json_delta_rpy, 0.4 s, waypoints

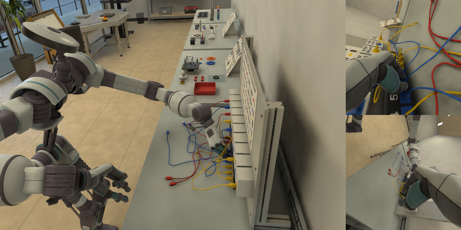R 536 -536 1136, 64 8 -76, -5 100 6, 8, tips 21 38 153, 23 79 155, 8 54 93. L 899 -25 910, 63 -4 -77, -6 99 -9, 2, tips 20 -41 153, 24 -74 155, 9 -54 87. Base. Camera 837 -1181 1830, -15 85 -50, 99 14 -6

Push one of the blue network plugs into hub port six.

{"right": {"position": {"x": 0.7, "y": 88.4, "z": -23.5}, "rotation": {"roll": -0.1, "pitch": 0.0, "yaw": 10.3}, "thumb": {"thumb_x": 0.1, "thumb_y": -0.2, "thumb_z": 0.0}, "index": {"index_x": 0.1, "index_y": -0.1, "index_z": 0.0}, "middle": {"middle_x": -0.1, "middle_y": 0.2, "middle_z": -0.4}}, "left": {"position": {"x": -44.3, "y": 2.8, "z": 28.9}, "rotation": {"roll": 1.9, "pitch": -0.6, "yaw": -2.8}, "grip": 0.09, "thumb": {"thumb_x": 1.4, "thumb_y": 4.7, "thumb_z": -0.1}, "index": {"index_x": -0.8, "index_y": -4.6, "index_z": 0.0}, "middle": {"middle_x": -1.0, "middle_y": -0.7, "middle_z": 8.6}}, "base": {"forward": 0.0, "left": 0.1, "turn_left": 0.0}}
